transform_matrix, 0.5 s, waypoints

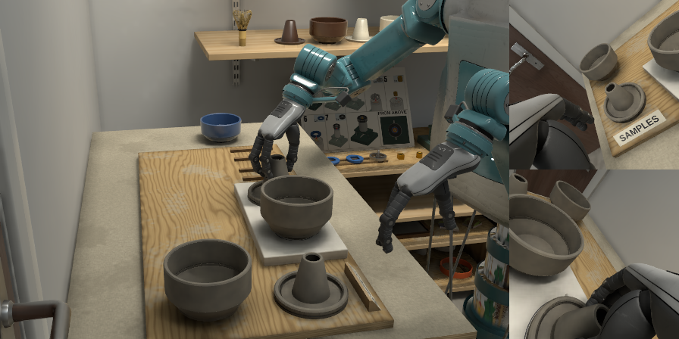R 447 -228 98, 0 0 -100, 97 24 0, 40, tips 15 18 124, 21 72 126, 4 74 126. L 397 152 138, -5 0 -100, -100 0 5, 96, tips 15 12 123, 21 -106 124, 4 -106 125. Camera 917 758 555, -36 -85 -39, -92 39 1
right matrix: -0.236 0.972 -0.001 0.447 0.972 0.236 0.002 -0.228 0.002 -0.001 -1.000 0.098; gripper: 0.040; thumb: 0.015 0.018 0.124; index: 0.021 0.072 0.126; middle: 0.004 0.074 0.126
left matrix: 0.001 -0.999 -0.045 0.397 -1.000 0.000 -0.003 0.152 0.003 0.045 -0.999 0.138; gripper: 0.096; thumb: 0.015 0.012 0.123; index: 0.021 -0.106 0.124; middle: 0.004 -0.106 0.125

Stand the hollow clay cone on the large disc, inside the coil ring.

right matrix: -0.236 0.972 -0.002 0.447 0.972 0.236 0.002 -0.227 0.002 -0.002 -1.000 0.083; gripper: 0.025; thumb: 0.015 0.026 0.123; index: 0.021 0.068 0.125; middle: 0.004 0.070 0.125
left matrix: 0.001 -0.999 -0.045 0.397 -1.000 0.000 -0.004 0.152 0.004 0.045 -0.999 0.138
